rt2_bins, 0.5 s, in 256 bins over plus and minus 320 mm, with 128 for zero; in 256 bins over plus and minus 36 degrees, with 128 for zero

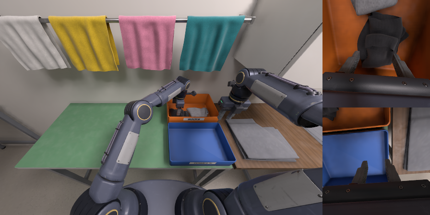R 406 -323 197, 0 0 -100, 0 -100 0, 37. L 589 -118 65, 5 0 -100, -100 1 -5, 73. Base. Head 0 45. Camera 54 -2 622, 70 0 -71, 0 -100 0

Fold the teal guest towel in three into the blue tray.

0 128 128 128 128 128 128 169 126 126 137 128 116 128 86 128 128 128 128 128
